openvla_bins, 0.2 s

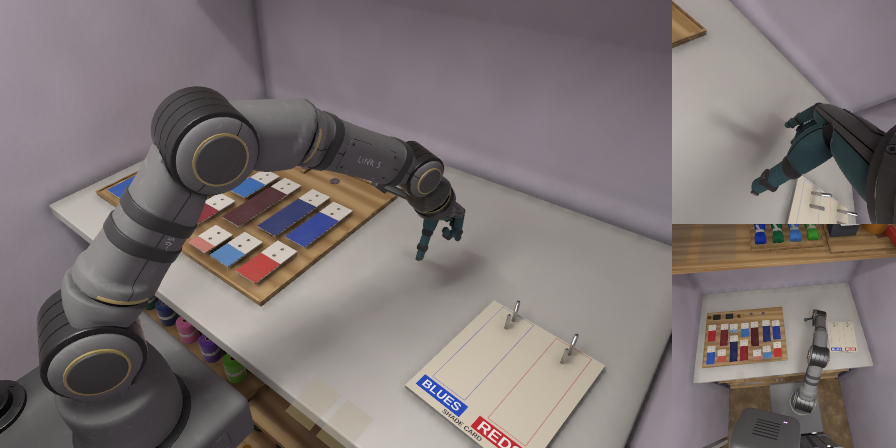R 182 36 866, -3 82 57, 80 -33 51, 59, tips 13 -10 103, 13 86 105, 5 36 63. Base. Camera 651, -4 -79 -62

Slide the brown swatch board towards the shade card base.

128 128 128 128 128 128 187 128 128 128 128 128 128 128 128 128 127 173 128
